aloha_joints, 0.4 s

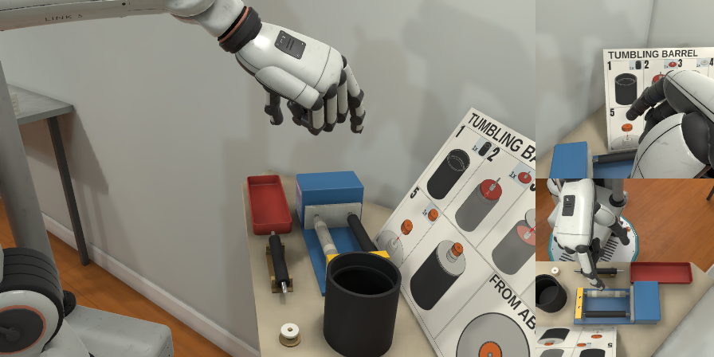R joints -44 -26 114 -28 56 48, 405 341 259, 3 50 -86, 100 -5 0, 78, tips 22 -1 176, 21 134 178, 9 62 105, -14 57 94, -30 56 85. Torso joints 291. Camera 535 -345 487, -27 86 -43, 96 29 -1
[-0.774, -0.462, 1.985, -0.493, 0.977, 0.830, 0.57, 0.022, -0.001, 0.176, 0.021, 0.134, 0.178, 0.009, 0.062, 0.105, -0.014, 0.057, 0.094, -0.030, 0.056, 0.085, 0.291]

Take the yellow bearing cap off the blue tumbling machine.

[-0.795, -0.414, 1.967, -0.657, 1.078, 0.649, 0.57, 0.022, -0.001, 0.176, 0.021, 0.134, 0.178, 0.009, 0.062, 0.106, -0.014, 0.057, 0.094, -0.030, 0.056, 0.085, 0.291]
